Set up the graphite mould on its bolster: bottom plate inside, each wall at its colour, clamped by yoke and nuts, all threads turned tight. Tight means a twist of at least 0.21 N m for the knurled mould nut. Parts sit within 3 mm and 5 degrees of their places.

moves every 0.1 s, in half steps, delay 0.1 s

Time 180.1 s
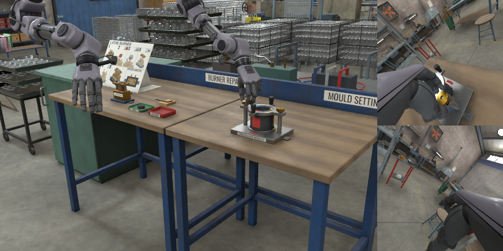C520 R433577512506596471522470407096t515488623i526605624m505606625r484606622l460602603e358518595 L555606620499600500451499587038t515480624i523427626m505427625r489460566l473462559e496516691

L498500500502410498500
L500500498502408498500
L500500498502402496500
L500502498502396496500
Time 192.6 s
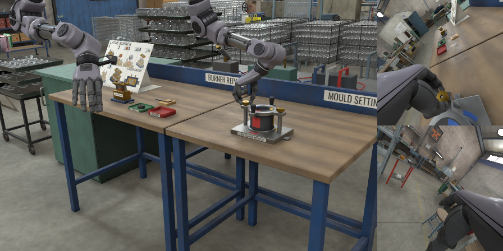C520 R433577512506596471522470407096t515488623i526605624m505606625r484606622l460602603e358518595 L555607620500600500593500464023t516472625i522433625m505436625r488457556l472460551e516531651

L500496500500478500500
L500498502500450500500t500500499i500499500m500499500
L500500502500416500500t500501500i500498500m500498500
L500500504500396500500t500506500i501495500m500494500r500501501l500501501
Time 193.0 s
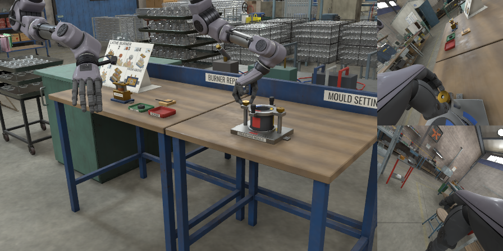C520 R433577512506596471522470407096t515488623i526605624m505606625r484606622l460602603e358518595 L555606619501600500600499497026t515474624i522432625m505435625r488457556l472460551e520528659

L500500502500390502500t500507500i501494500m500493500r500501505l500501504
L500498500498388502500t500505500i500496500r500503507
L500498500498388500500t500502500i500499500r500502507l500501505
L500500504498388500500r500501505l500501504
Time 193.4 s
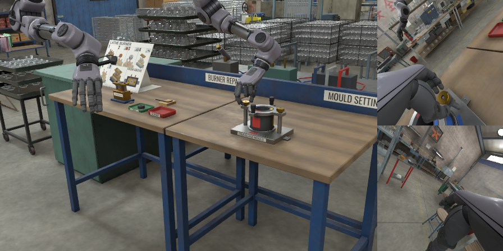C520 R433577512506596471522470407096t515488623i526605624m505606625r484606622l460602603e358518595 L555606620500600501572499569038t515480624i523427625m505428625r489460563l473461555e522518679

L498500502498390500500t500499500r500500503l500501504
L500500500498388498500
L498500502500390498500r500500501
L498502500498398498500
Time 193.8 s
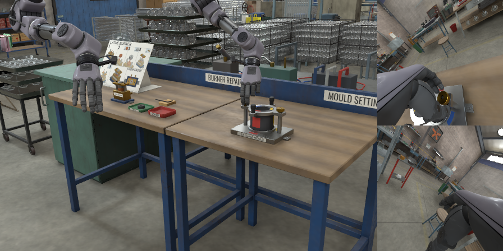C520 R433577512506596471522470407096t515488623i526605624m505606625r484606622l460602603e358518595 L555606620499600502504499600037t515479624i523427625m505428625r489460566l473462559e512512691

L500500498498402498500
L500500498498406496500
L500498498500410496500
L498500500500410498500
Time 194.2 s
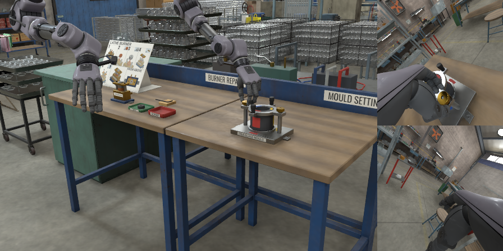C520 R433577512506595471522470407096t515488623i526605624m505606625r484606622l460602603e358518595 L555606620499600500441499581037t515479624i523427625m505428625r489460566l473462559e492517689

L498500498500408498500
L500500498502402498500
L498502498502398498500
L502500498502392496500
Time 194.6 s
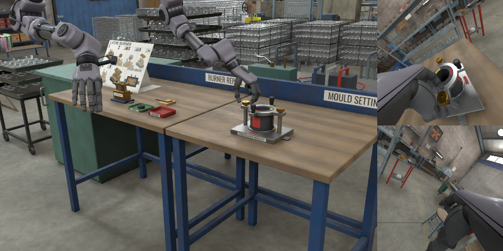C520 R433577512506595471522470407096t515488623i526605624m505606625r484606622l460602603e358518595 L555606620499600500404499527037t515479624i523427625m505428625r489460566l473462559e479524678

L500500500502390498500
L502500498502388498500
L502500500502388498500
L500498498502388500500
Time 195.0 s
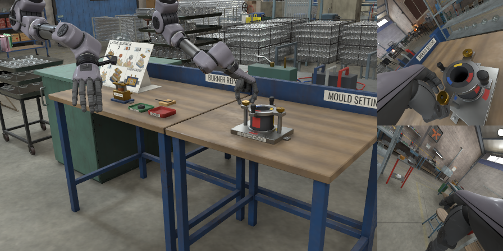C520 R433577512506595471522470407096t515488623i526605624m505606625r484606622l460602603e358518595 L555606620500600499413499451037t515479624i523427625m505428625r489460566l473462559e476531660

L500498500502390500500
L500500498502388500500
L500500500504414500500
L500498500504456502500
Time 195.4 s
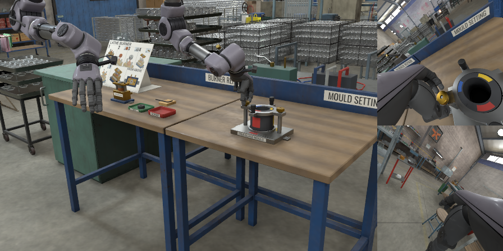C520 R433577512506595471522470407096t515488623i526605624m505606625r484606622l460602603e358518595 L555606619501600499467499406037t515479624i523427625m505428625r489460566l473462559e486536646

hold
hold
hold
L500502500t500497500i500503500m500503500
L500504500t500493500i499506500m500506500
